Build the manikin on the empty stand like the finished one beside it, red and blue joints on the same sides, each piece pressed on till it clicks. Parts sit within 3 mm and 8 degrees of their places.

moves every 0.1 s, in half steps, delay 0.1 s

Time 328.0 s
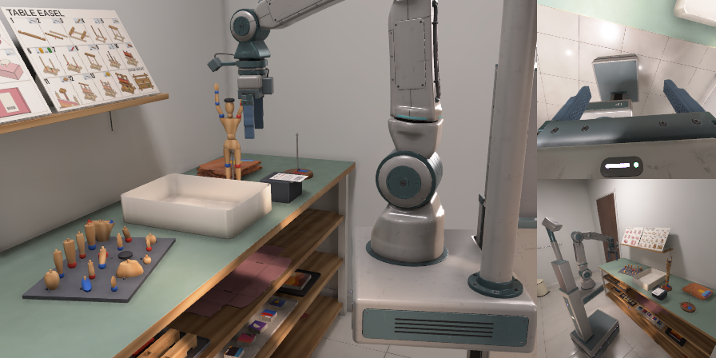C516 R487551542500600501515500599110e562471500

hold
B500500499
B500500495
B500500489
B500500483
B500500477
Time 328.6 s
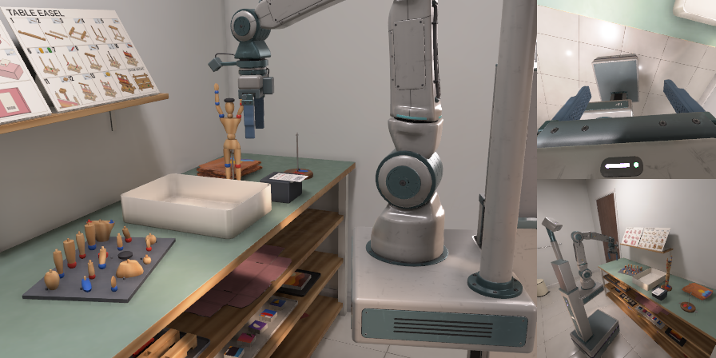C516 R488551543500600501517499599110e562471501

B500500473
R501500502 B500500468
B500500463
B500500458
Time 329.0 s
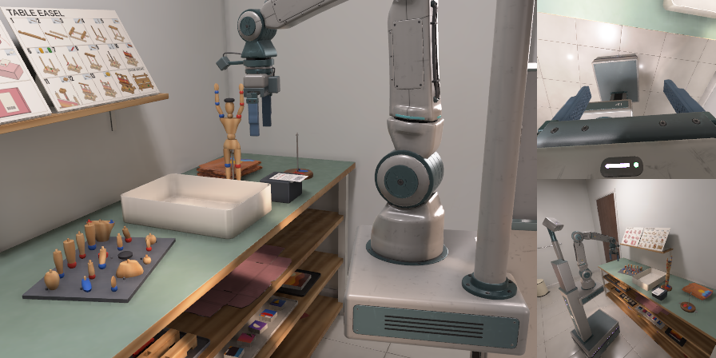C516 R492551550500600501524500597110e562471502

B500500454
B500500450
B500500445
B500500440
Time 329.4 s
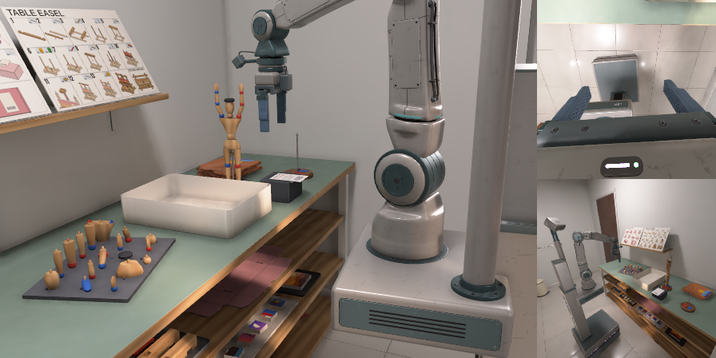C516 R500551561500600501537500593110e563471504

B500500436
B500500433
B500500430
B500500426
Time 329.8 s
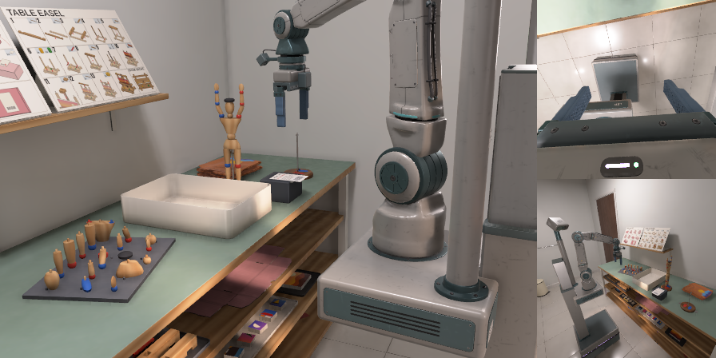C516 R513551575500600501553500585110e565471507

B500500423
B500500420
R503500501 B500500417
B500500415
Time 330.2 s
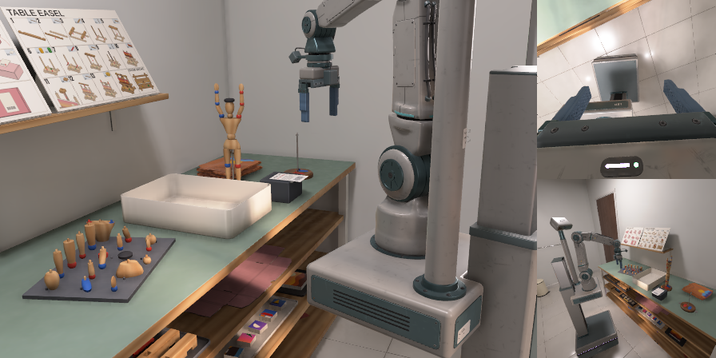C516 R532551587500600501570500571110e568471510

B500500413
B500500412
B500500411
B500500410
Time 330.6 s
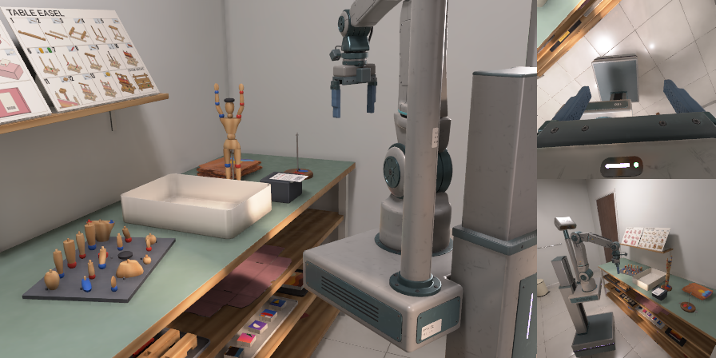C516 R556551596500600501586500552110e571471512

B500500409
B500500408
B500500409
B500500409
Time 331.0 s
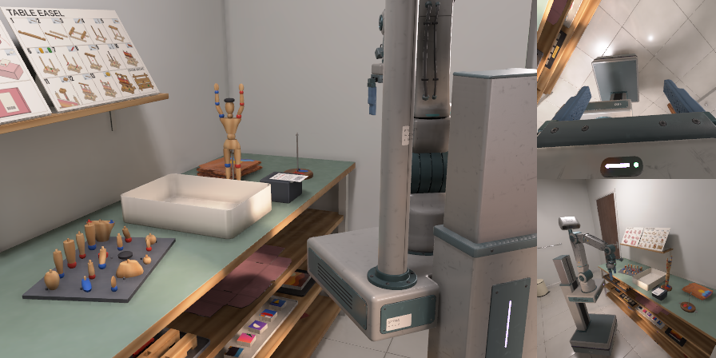C516 R583551599500600501596500528110e576471514

B500500410
B500500411
B500500413
B500500414
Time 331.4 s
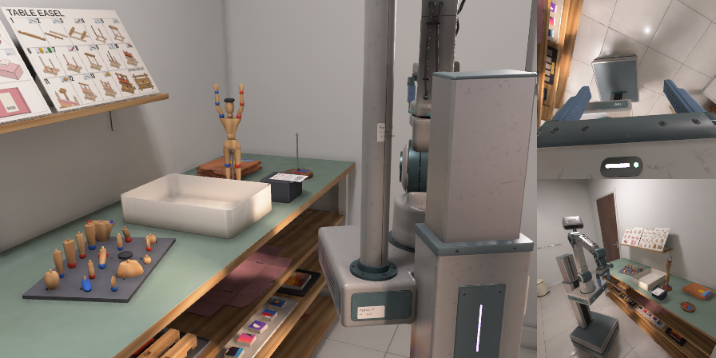C516 R609551595500600500600500502110e581471514

B500500416
B500500419
B500500422
B500500424
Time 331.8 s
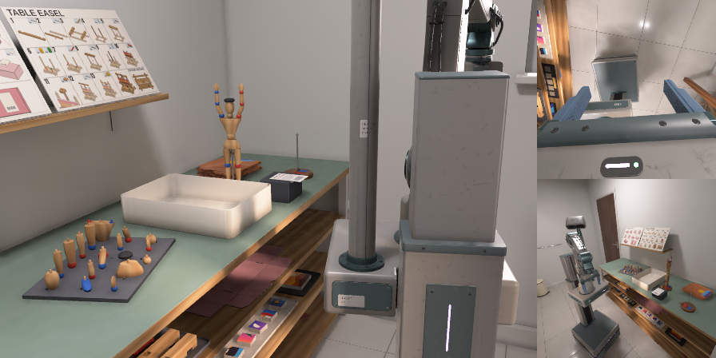C516 R632551585500600500597500478110e585471513

B500500427
B500500431
R498500501 B500500435
B500500439
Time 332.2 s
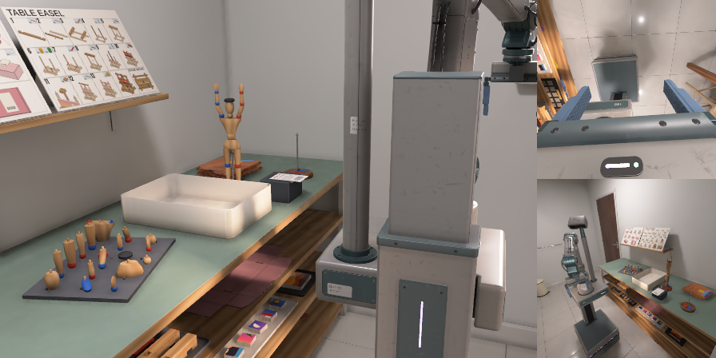C516 R650551571501600500590500457110e588471512

B500500443
B500500447
B500500452
B500500457
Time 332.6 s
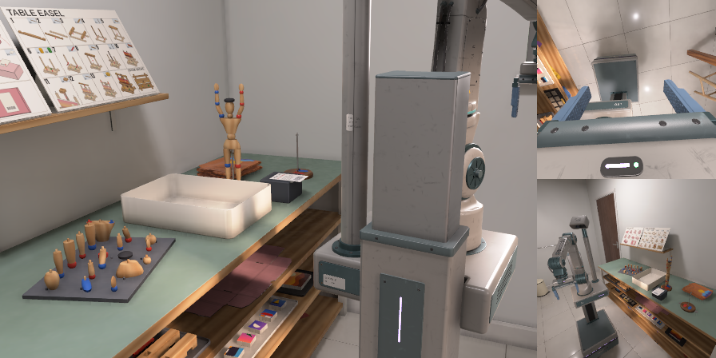C516 R661551559501600500582500443110e591471510

B500500462
B500500466
B500500471
B500500476
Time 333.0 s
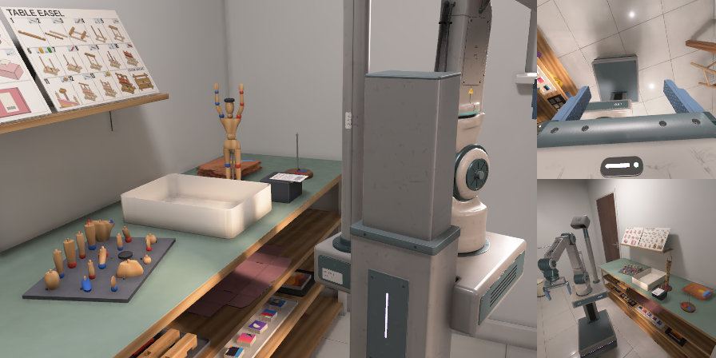C516 R668551549501600500575500434110e593471509

B500500482
R499500503 B500500487
B500500492
B500500498
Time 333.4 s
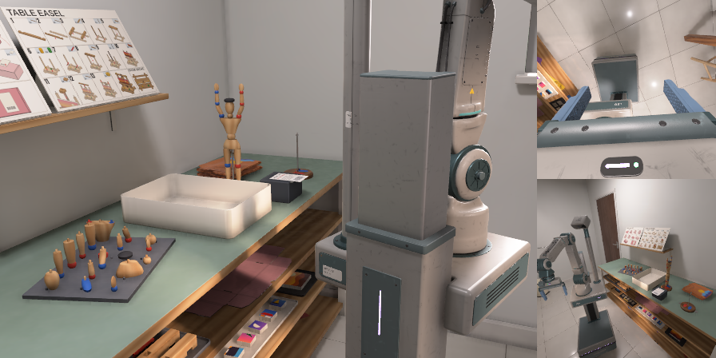C516 R671551543501600500571500429110e593471508

B502500504
B504500510
B507500517
B509500523
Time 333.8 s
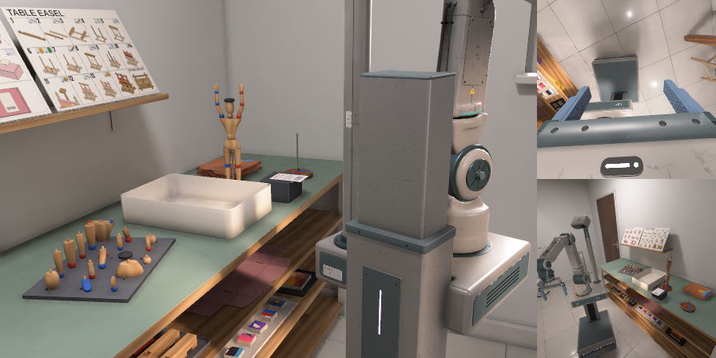C516 R671551544501600500571500430110e594471508

B512500529
B514500534
B517501540
B519501545
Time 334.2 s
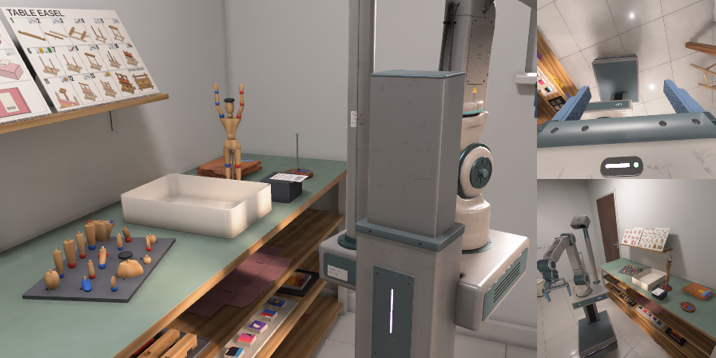C516 R670551555501600500576500435110e596471513

R499500503 B522501549
B524501553
B525501559
B527502564
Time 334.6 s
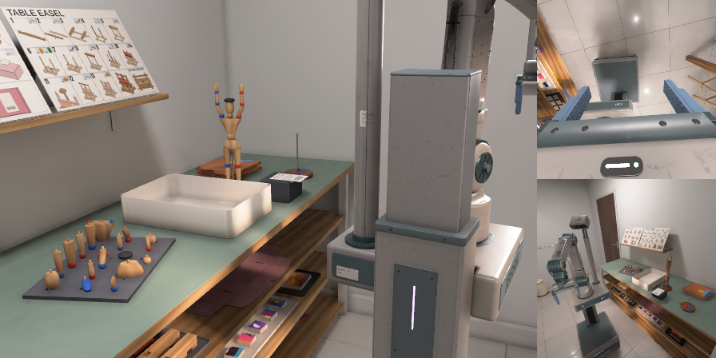C516 R667551574501600500585500447110e599471522

B529502568
B531502571
B532502574
B534503578
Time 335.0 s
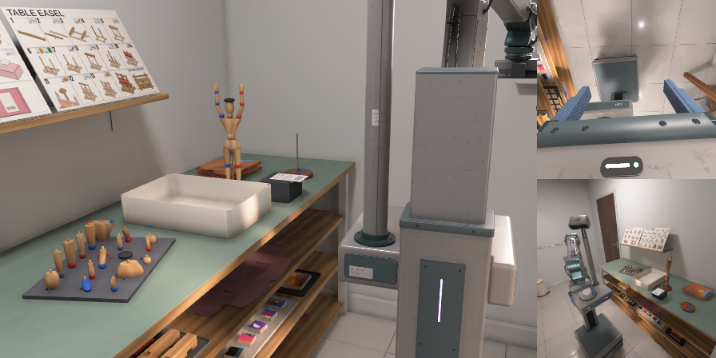C516 R658551599501600500593500464110e602471534

B535503582
B536503583
B537503583
B537503585
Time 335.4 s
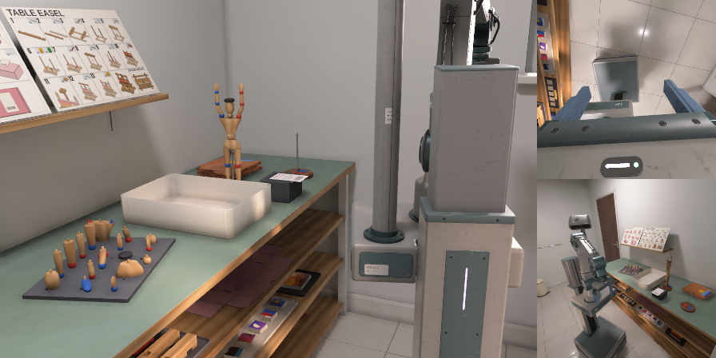C516 R641551626500600500599500487110e601471550

R498500501 B538504587
B538504589
B538504588
B538504586
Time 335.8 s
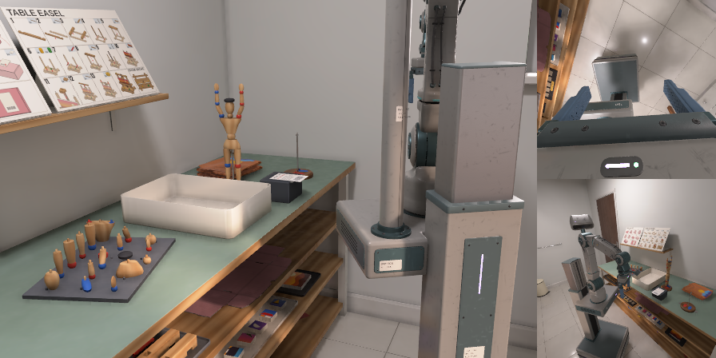C516 R615551650500600501599500513110e596471566

B538504586
B538504585
B537504584
B536503582
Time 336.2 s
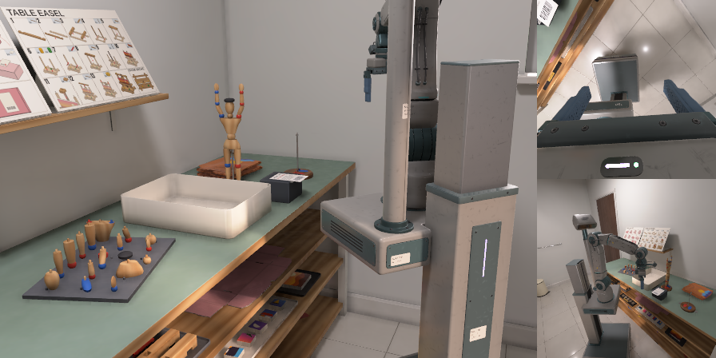C516 R584551666500600501592500538110e588471581

B535503580
B534503578
B533503577
B532503572
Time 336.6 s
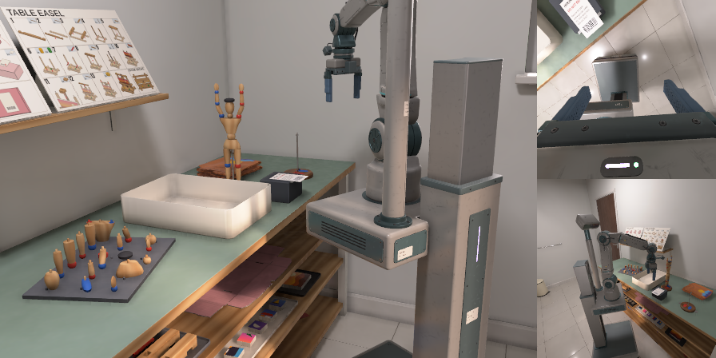C516 R553551674500600501581500559110e576471592

B530503568
B528503564
B526503560
B525502554
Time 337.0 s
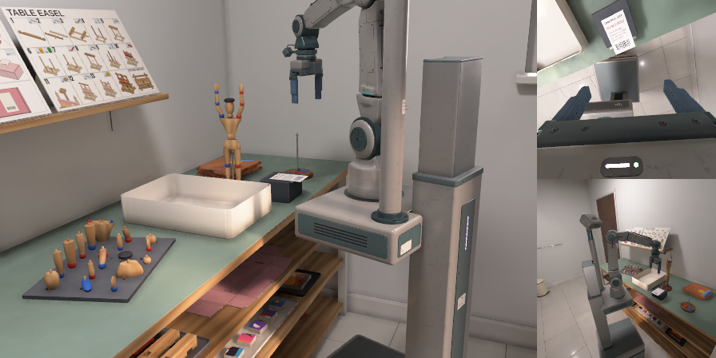C516 R524551675500600501566500575110e564471600

R501500502 B523502549
B520502544
B518502540
R502498499 B516502534
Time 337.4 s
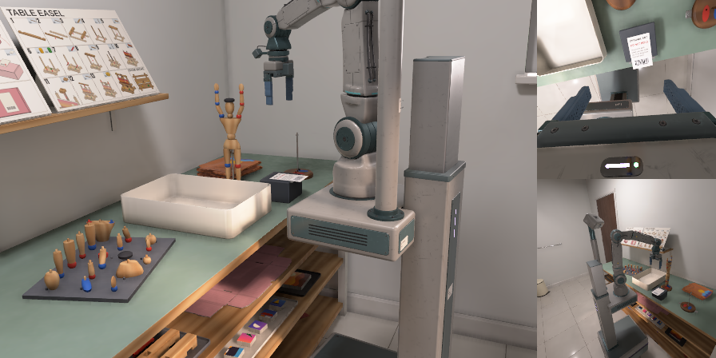C516 R503551672500600501554500584110e555471604

B513501529
B510501523
B508501519
B506501515
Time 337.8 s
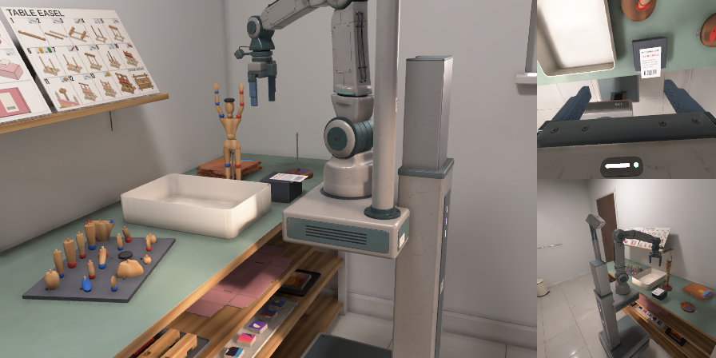C516 R491550668500600501546499589110e548471605

R501500502 B504501509
R503500501
hold
hold
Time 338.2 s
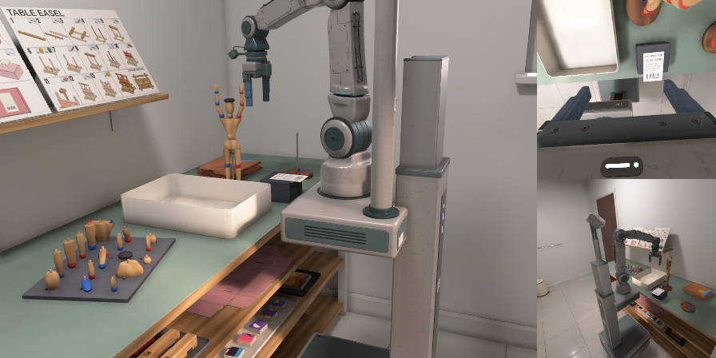C516 R487550667500600501544499590110e547471606

hold
hold
R496502495 B500500500
R489506487
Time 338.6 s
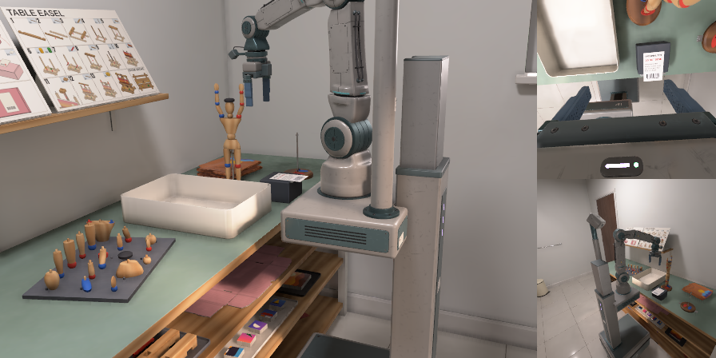C516 R487551667500600501543500590110e547471606

R477514475
R465520464
R451528448501498502500
R440536436501496502500
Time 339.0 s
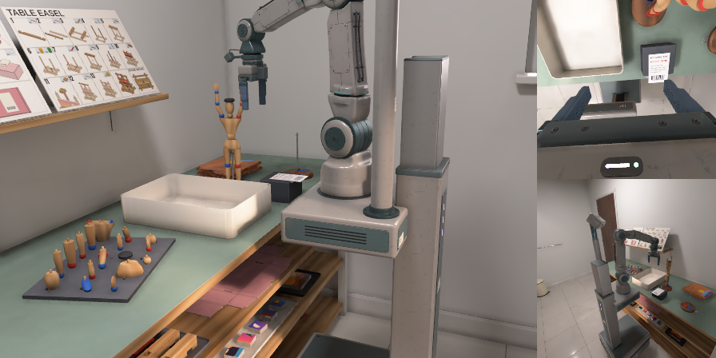C516 R483553663500600501544499590110e546471606

R428544424503492505500
R418550417503488507500
R414552413503482512500
R410552410502478514500
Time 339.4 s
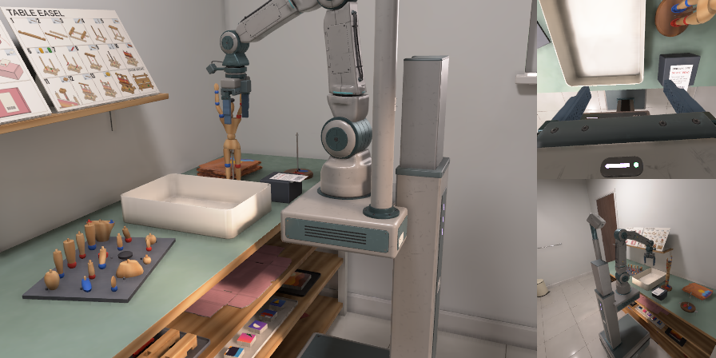C516 R468562647497600503539499592110e542471607

R410554410503476516500
R410554410504474518460
R410554410504474518460
R412554409502474519460
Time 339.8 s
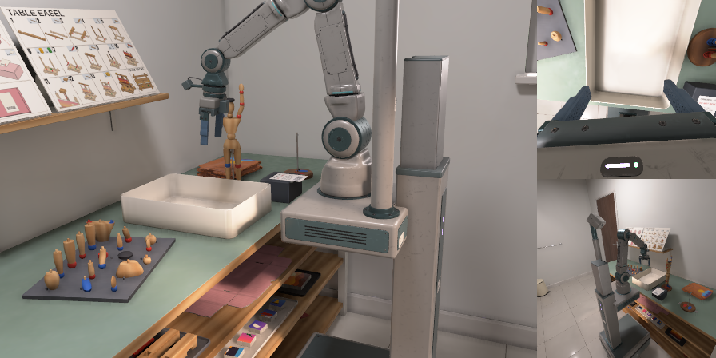C516 R449573629486599504522499597105e532472609

R410556410501474520460
R409556408500474518460
R409556408500474518481
R409556408500472518500
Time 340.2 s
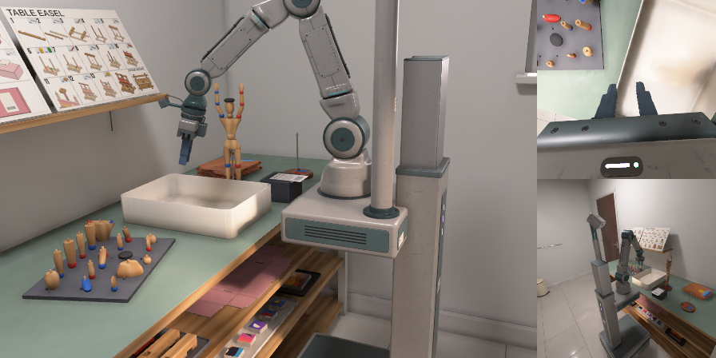C516 R431585609473596501504500600028e517476610

R410558410498472519500
R413560411498474519500
R413562411498476519500
R413562411497476517500
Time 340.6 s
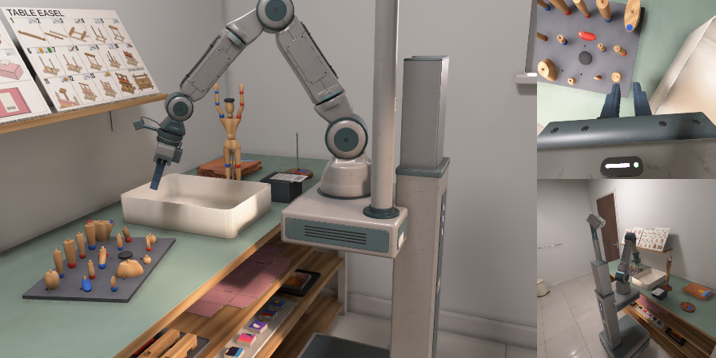C516 R412597590462592494485500599018e499485608

R415564415496480515500
R419566419497484512500
R430566427498488510500
R440562440
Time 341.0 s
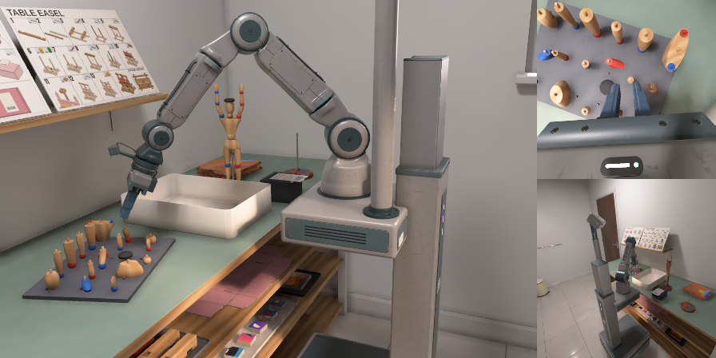C516 R395611571455588486471500596018e482498600

R453554458499496503500
R466546472501498502500
R481534484
R492522493
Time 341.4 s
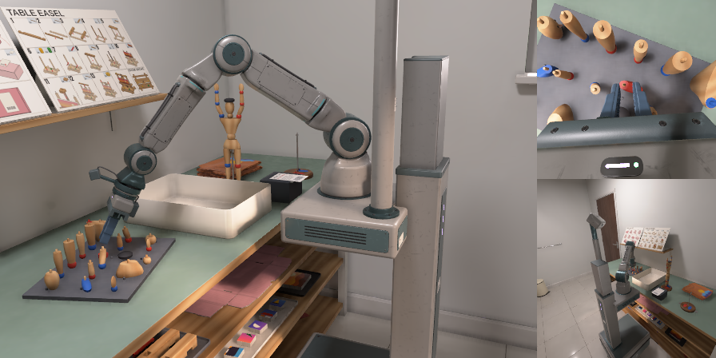C516 R385622561454587483467500594018e472511593

hold
R497502504
hold
hold
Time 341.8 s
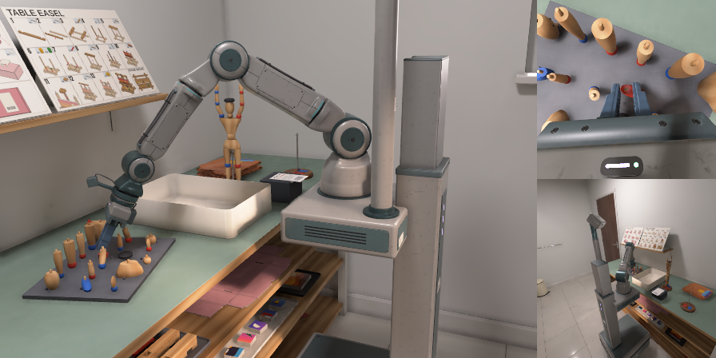C516 R384625560453587484467500594018e470513591

hold
hold
R498504496
R497508495
R497510495
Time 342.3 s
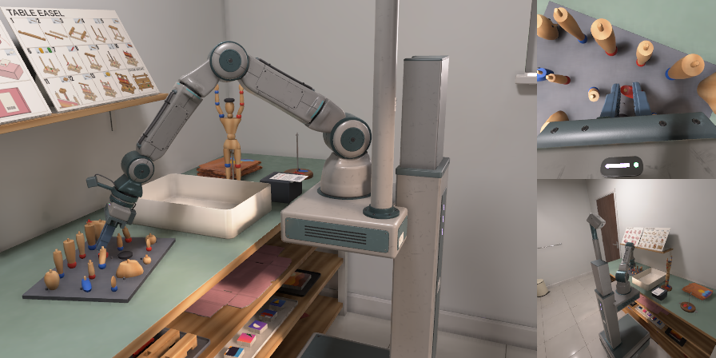C516 R383626560453587484467500594018e470514591

R497510499
hold
R500502500500500500482
R500500500
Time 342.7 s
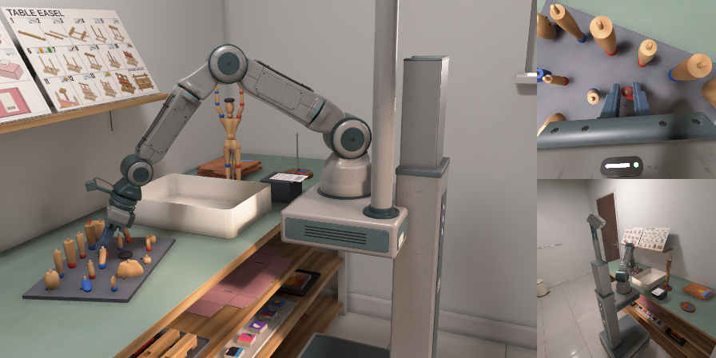C516 R383628559453587484467500594017e469515591

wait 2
R500498500
R500492500
R501480502
R504460505
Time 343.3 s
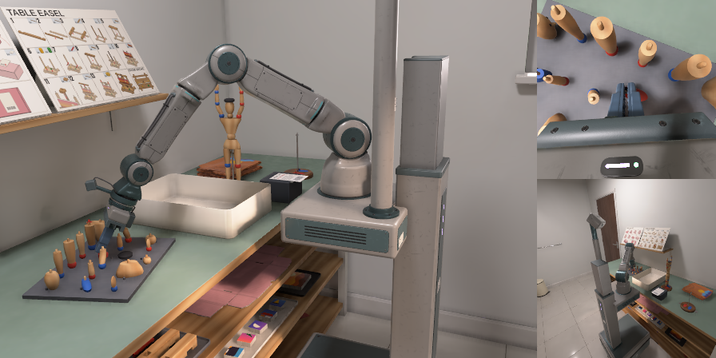C516 R383627559453587484467500594004e469515591

R509444509
R519426522500502500500
R534416539500504500500
R554414563500510500500
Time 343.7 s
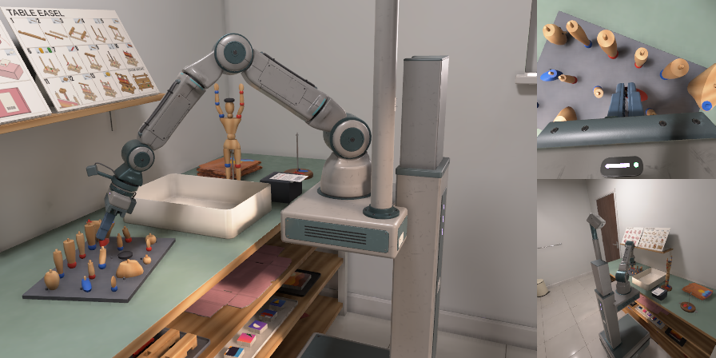C516 R385616562453587484468500595004e474507594

R570422582499514498500
R580434597499518498500
R585446603500524500500
R589458606500530500500
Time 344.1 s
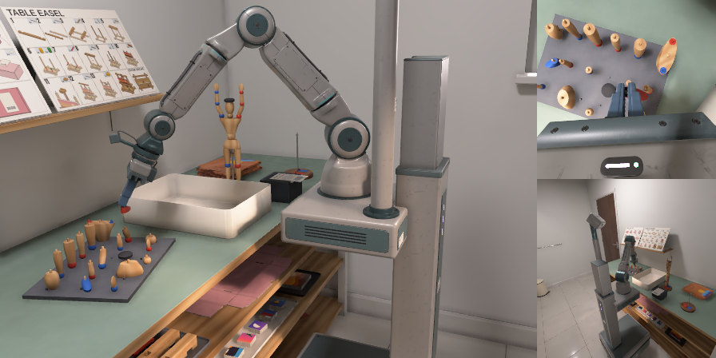C516 R398600577451587488477500597004e490491602

R589468608502536499500
R589476612501540497500
R590478614499542498500
R591482616500544500500
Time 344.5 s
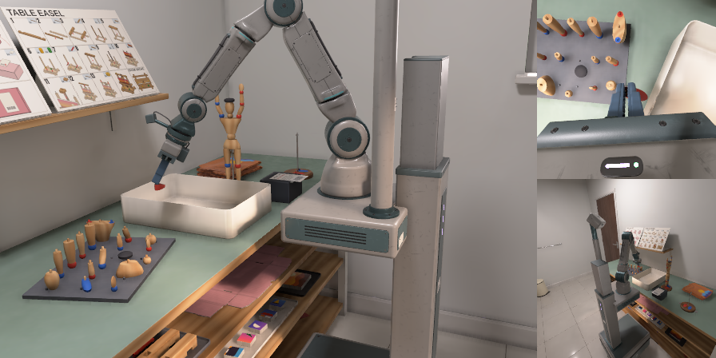C516 R417592600450587500501500600004e509480603

R593488615502546499500
R593492615502546499500
R592494618502544499500
R590496619502544499500
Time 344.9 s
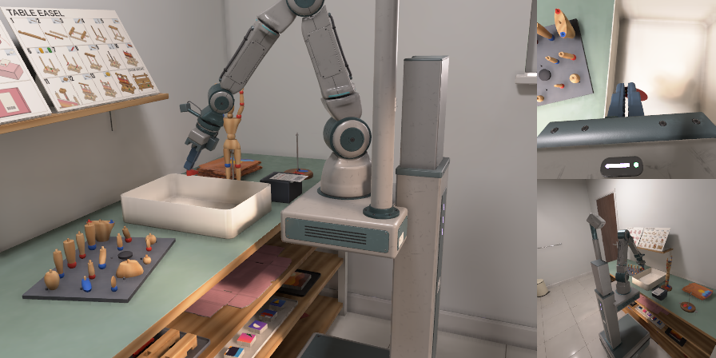C516 R437589623452587516532501595004e523474602

R592500618502546499500
R592504618502546499500
R591506620500544500500
R591508620502544499500
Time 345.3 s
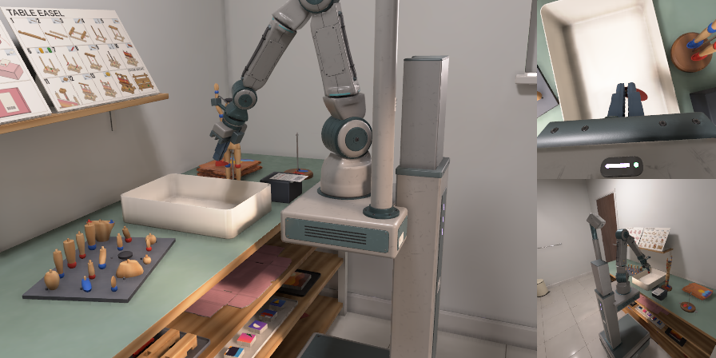C516 R456589647460587530560501580004e531472604

R591510620502546499500
R588512618502546499500
R589516621501544497500
R587518620499544498500
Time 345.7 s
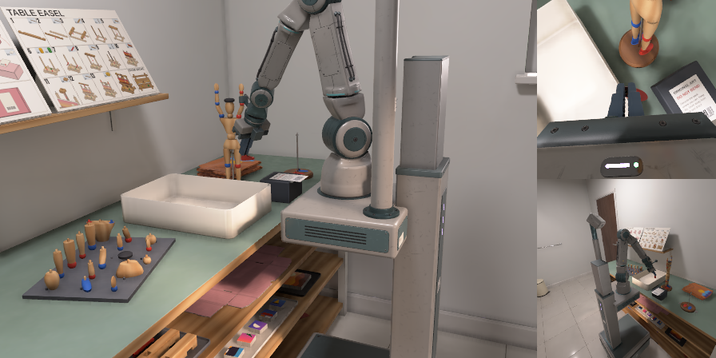C516 R475592671471587541582501557004e530473607

R588522620500544500500
R586524619502544499500
R586528619502542499500
R581530619500540500500
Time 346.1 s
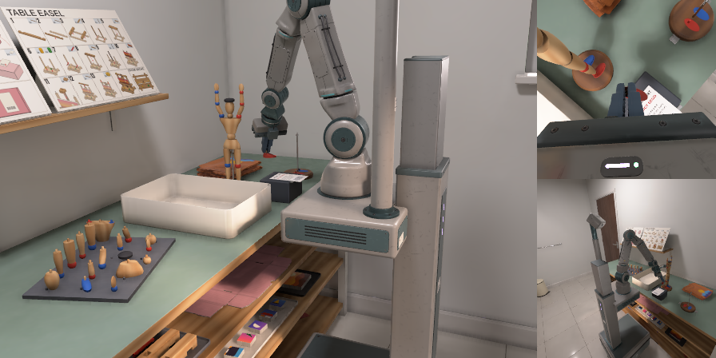C516 R494596696486587548596500528004e523476618

R581534619500536500500
R574540617500530500500
R568544614502524499500
R557546606502518499500
